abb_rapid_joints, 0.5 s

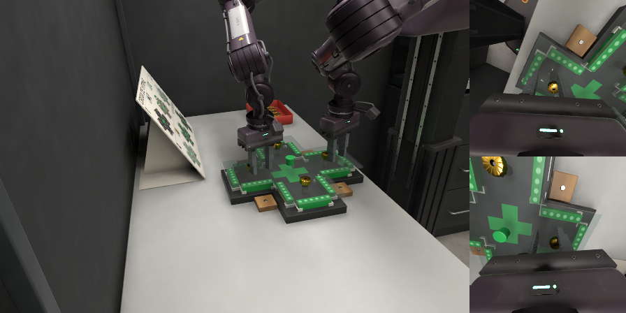R joints 70 23 -108 92 -65 -19 -118, 397 -74 66, -1 0 -100, 100 9 -1, 37. L joints 67 -4 -121 106 -68 -30 125, 178 -35 66, -1 0 -100, 97 24 -1, 37. Torso joints 910. Base. Camera 747 624 511, -32 -82 -46, -92 39 -6
T_ROB_R: MoveAbsJ [70.4,23.4,-108.0,91.7,-64.7,-18.6,-117.9], vmax, fine, tool0;
T_ROB_R: g_MoveTo 37.5;
T_ROB_L: MoveAbsJ [66.6,-4.0,-121.3,106.3,-67.7,-30.5,124.6], vmax, fine, tool0;
T_ROB_L: g_MoveTo 37.5;
Set_torso [909.8];
Set_base [0.0,0.0,0.0];

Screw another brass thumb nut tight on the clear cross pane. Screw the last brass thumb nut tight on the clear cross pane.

T_ROB_R: MoveAbsJ [73.5,25.1,-111.1,90.8,-62.2,-15.5,-135.3], vmax, fine, tool0;
T_ROB_L: MoveAbsJ [65.6,-4.3,-117.9,101.8,-69.3,-29.0,135.9], vmax, fine, tool0;
Set_torso [908.8];
